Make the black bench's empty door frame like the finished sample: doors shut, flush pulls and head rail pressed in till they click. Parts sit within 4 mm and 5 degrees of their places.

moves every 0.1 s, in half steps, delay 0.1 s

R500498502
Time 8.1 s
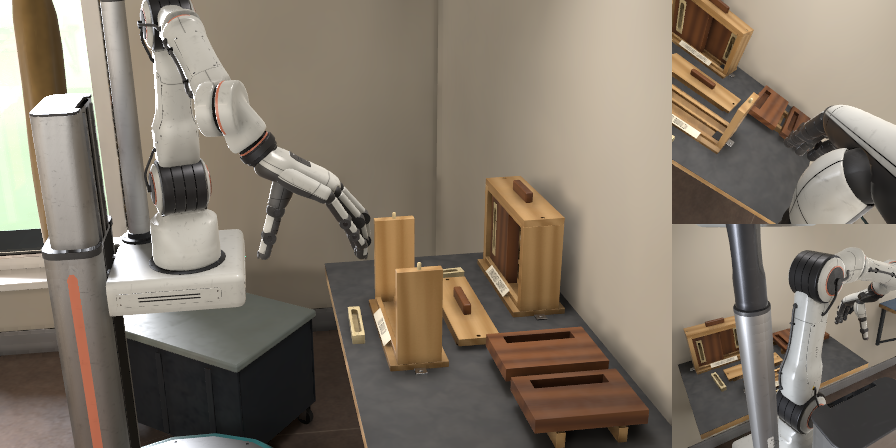C521 R481641590500600500599500511136t521485675i530648677m506649678r482650673l460647646e411554675

R508500515505502505500t500506501i500494501m500494500r500494500l500496502
R522504540514508512500t500511501i500489501m500488500r500488500l500492504
R538508563521512520500t500512501i500488500m500488500r500488500
R546508578524516526500t500512500i500489500m500488500r500488500
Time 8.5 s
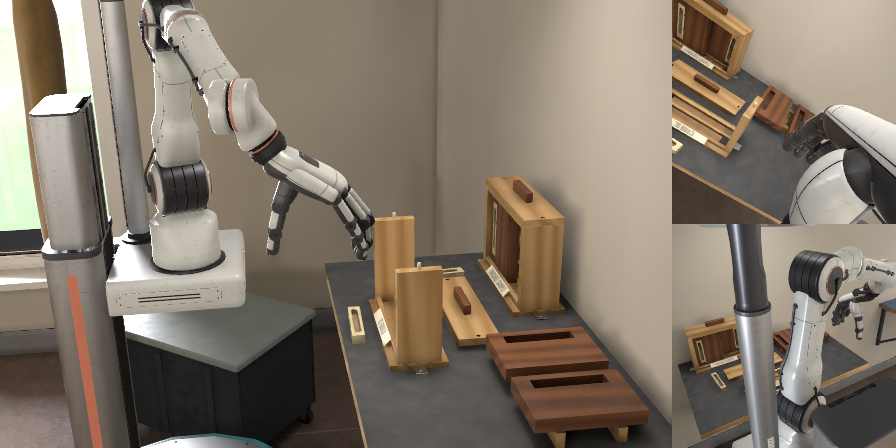C521 R483642596494600507600506507124t521494677i530638678m506640678r482640673l460641649e412554675

R550510589523520532500t500512500i500488500m500488500r500488500l501497502
R554512602523524536500t500512500i500488500m500488500r500488500l501496502
R557512609518526537500t500512500i500489500m500488500r500488500l500496502
R558510607512526538500t500511500i500488500m500488500r500488500l500493503
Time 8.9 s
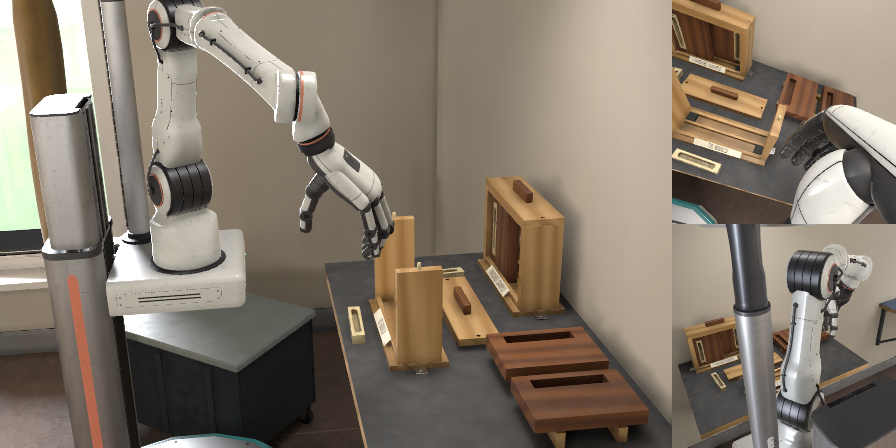C521 R494645618471592527595531494093t521509677i530623678m506624678r482624673l461636651e415555676

R557510609504528537500t500510500i500488500m500488500r500488500l500492503
R557512610498528536500t500510500i500488500m500488500r500488500l501490503
R555510610491528531500t500509500i500488500m500488500r500488500l500489501
R555510612485530528500t500509500i500488500m500488500r500488500l500487500
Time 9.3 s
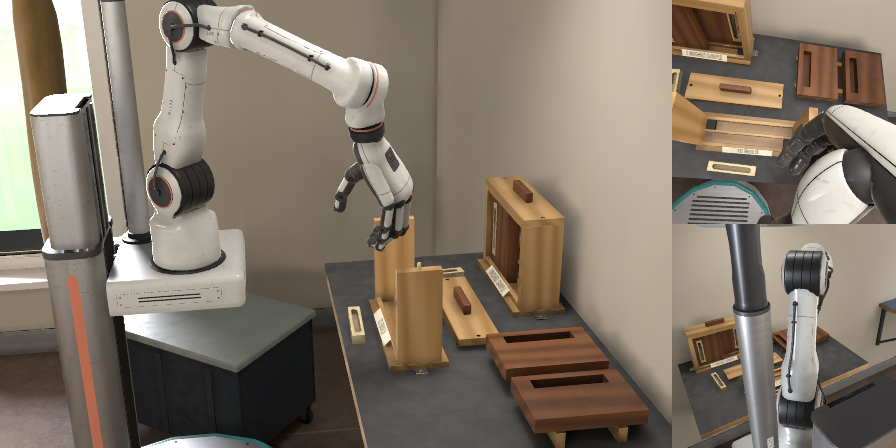C521 R504646639454581536581555479067t521521677i530609678m506610678r482610673l461627655e422555677

R551510612480530523500t500509500i500495500m500495500r500495500l500490499
R553510614477530519500t500509500i500497500m500496500r500496500l500489500
R552510616472530512500t501507499i500494499m500496499l500487500
R549508613469532505500t500499500i500498500m500498500l500498500
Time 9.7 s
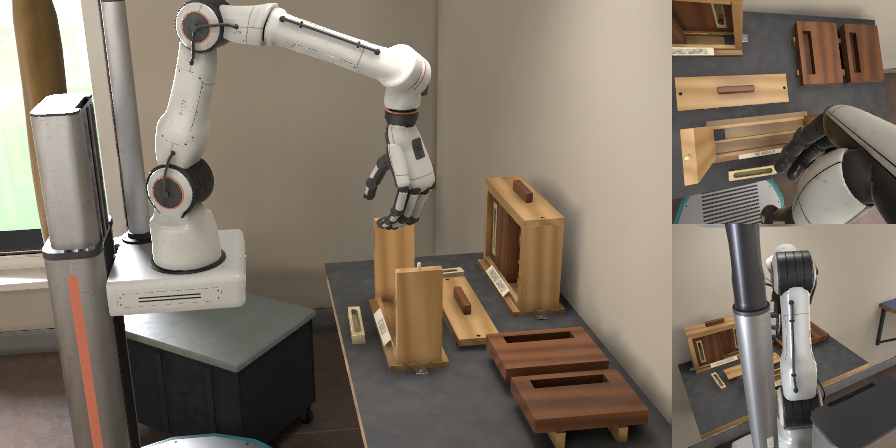C521 R517649666447578535559563450043t521534677i530598678m506599678r482599673l461608655e428557681

R548506615466532499500t500502500i500499500m500499500l500497500
R547508613467530493500t501514497i500494498m500497499l500497500
R546508615468530485500t500501500i500501500m500501500l500497500
R544508615467530478500m500501501l500498500
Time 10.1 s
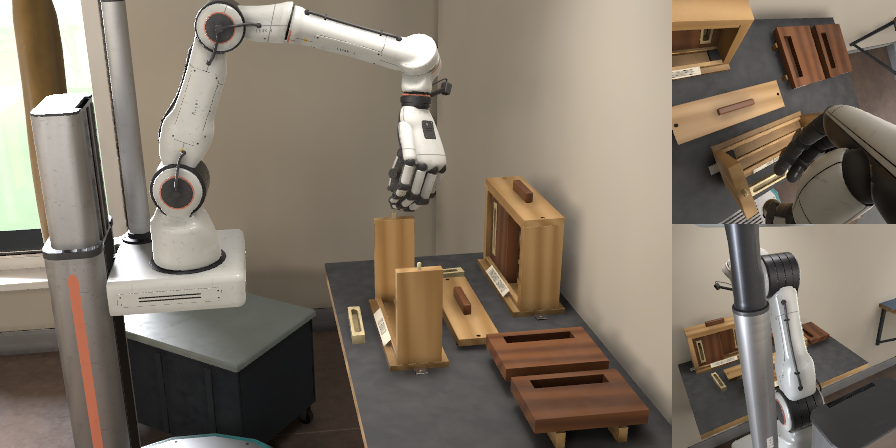C521 R528651691457587524545544422029t522543675i530592677m506595677r482598673l461602655e435558689

R542508614470530473500m500502501
R542510614471530465500
R538520605475528464500
R530534590483524467500
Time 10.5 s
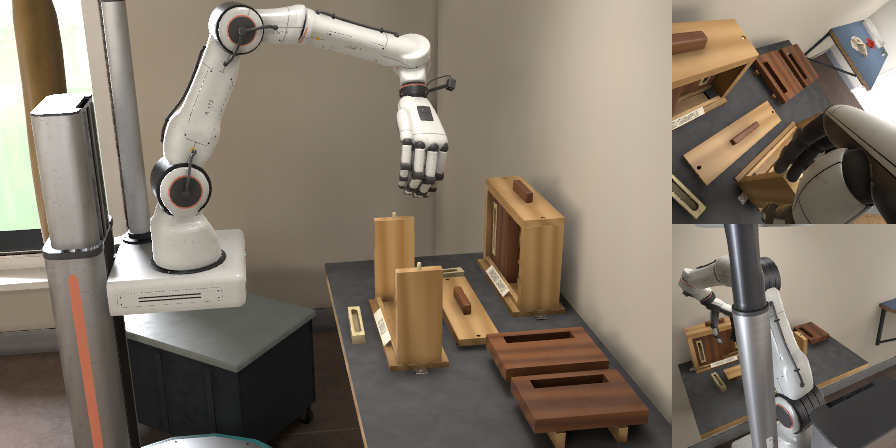C521 R539654716482598509532514406040t522536676i530596678m506597678r482598673l461601655e441561700

R525554571488518472500
R518572550493510479500
R510594528498506486500
R503610509
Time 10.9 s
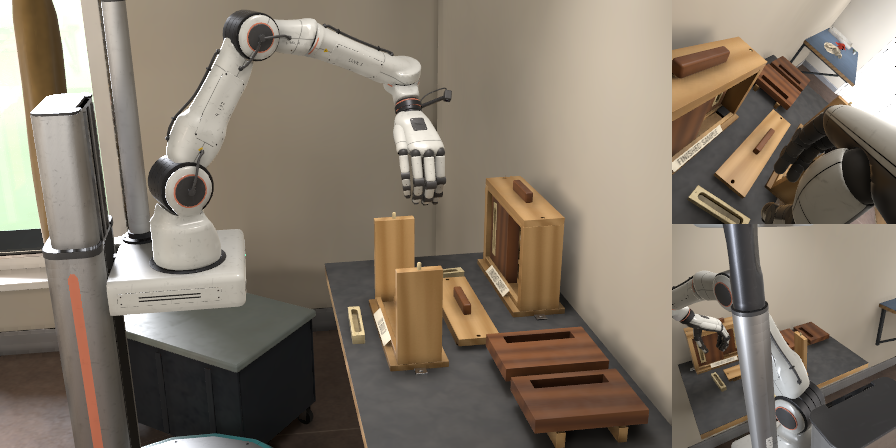C521 R545667730502600500522500403040t522535677i530597678m506597678r482598673l461601655e447567711

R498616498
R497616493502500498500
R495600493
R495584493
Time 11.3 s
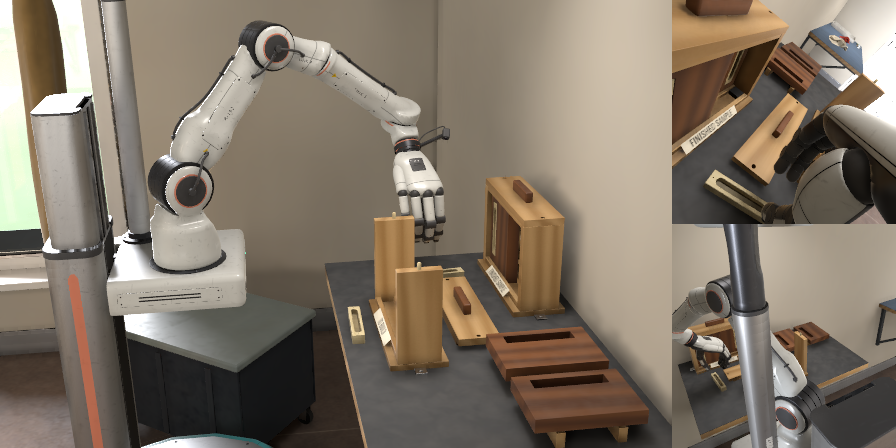C521 R546693731503600500521499402040t522535677i530597678m506598678r482598673l461601655e455574717

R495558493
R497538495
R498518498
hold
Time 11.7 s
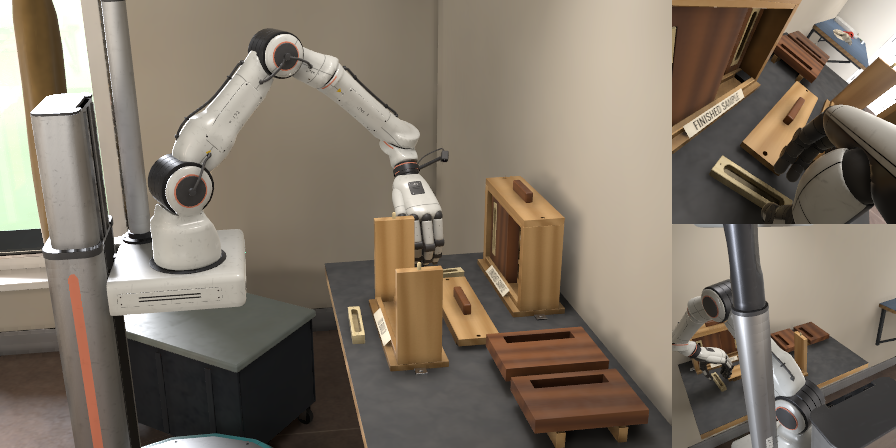C521 R545705731504600500521500402040t522535677i530597678m506597678r482598673l461601655e459578719

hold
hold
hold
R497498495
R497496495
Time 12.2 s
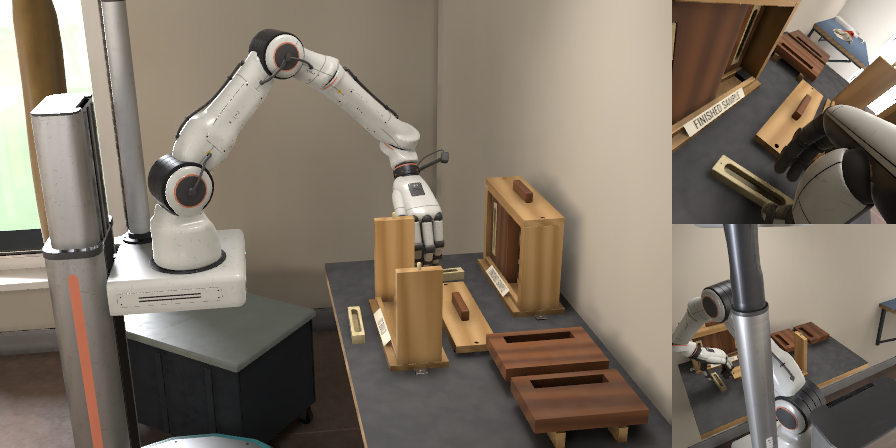C521 R545705731504600501521500402040t522535677i530597678m506597678r482598673l461601655e460579719

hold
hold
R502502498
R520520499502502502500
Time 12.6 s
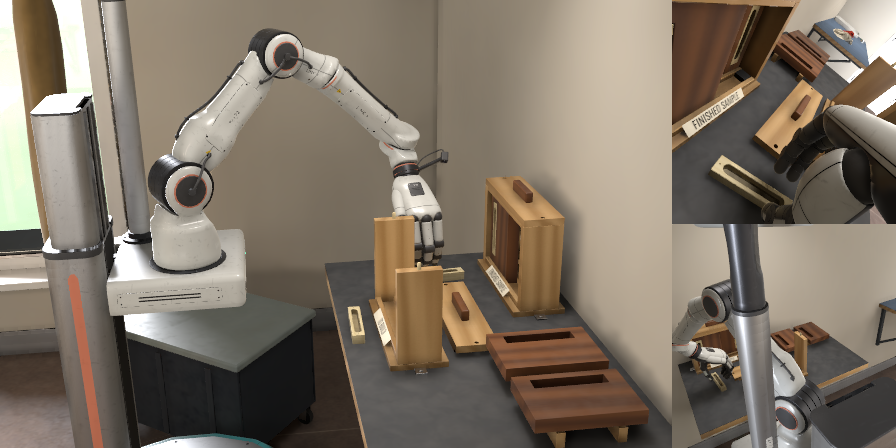C521 R545705730504600501521500402040t522535677i530597678m506597678r482598673l461601655e459578719

R535536499502504502500
R524540500
R508532499
R498522500
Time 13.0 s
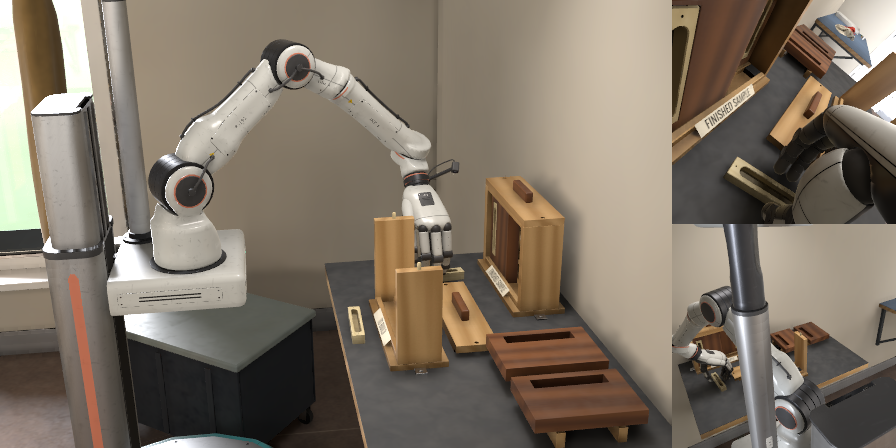C521 R551712731502600501520501402040t522535677i530597678m506597678r482598673l461601655e465585721

R498518498
hold
hold
hold
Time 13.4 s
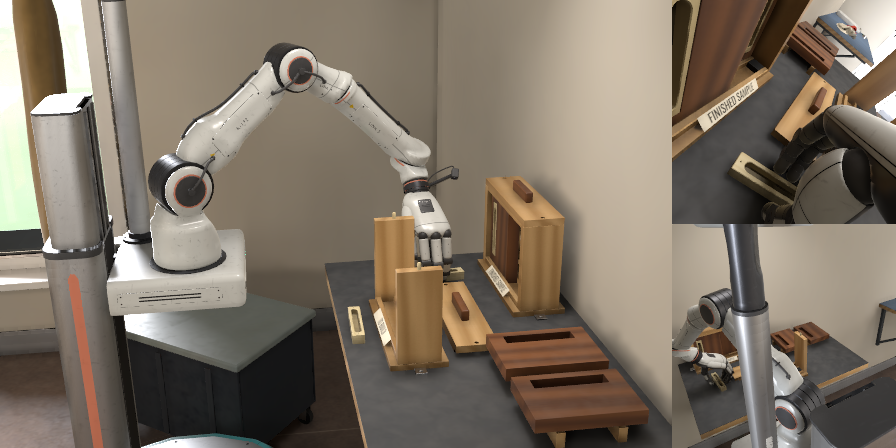C521 R551716731503600501520501402040t522535677i530597678m506598678r482598673l461601655e467587722

R498498500
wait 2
R498498498t500506500i500495500m500494500r500494500l500494500
Rt500511500i500489500m500488500r500489500l500489500
Rt500512500i500488500m500488500r500488500l500488500
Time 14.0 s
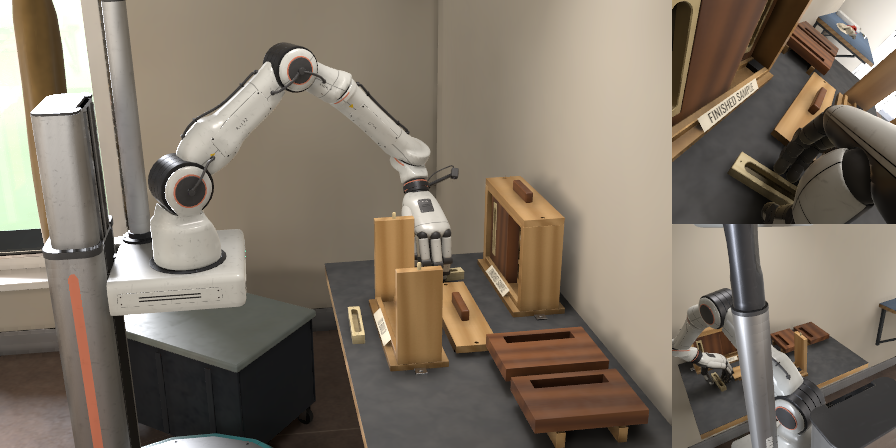C521 R551716731503600501520501402037t522537677i530595678m506596678r482596673l461599655e467587722

Rt500504499i500498499m500499499r500494500l500494500
Rt501518494i500493497m500497497l500497500
Rt503532488i499486494m500494496r500496498
Rt503536486i499481493m500491496r501494498
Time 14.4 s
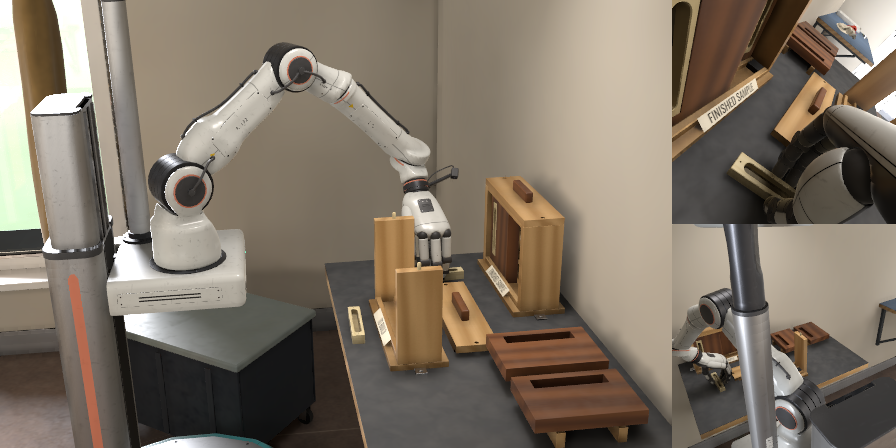C521 R551715731503600501520501402023t522545676i530589678m506589677r482587673l460588655e467587722

Ri499480493
Ri499478493m501490497l501499500
hold
hold
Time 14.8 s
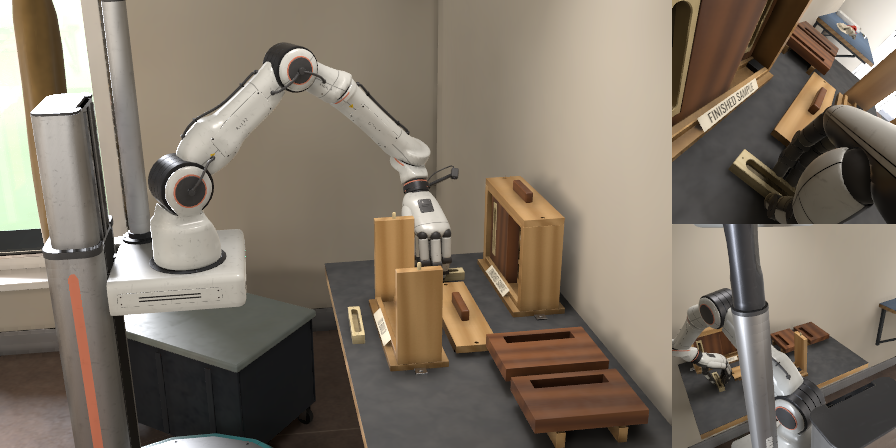C521 R551716731503600501520501402020t523547676i529590678m505588677r483586673l461587655e467587722

hold
R498494498
R498490498
R498480498
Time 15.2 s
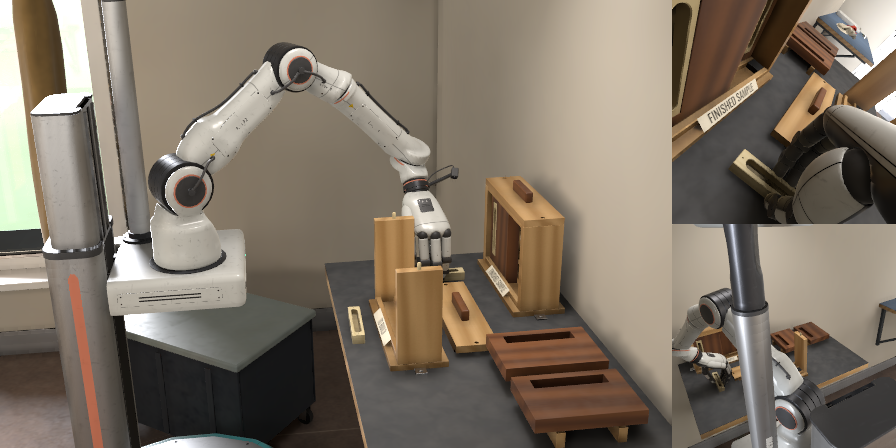C521 R551715731503600501520501402020t523547676i529589678m506588678r483585673l461587655e467587722

R498468498t500534487
R498438498
R498408500
R498392500
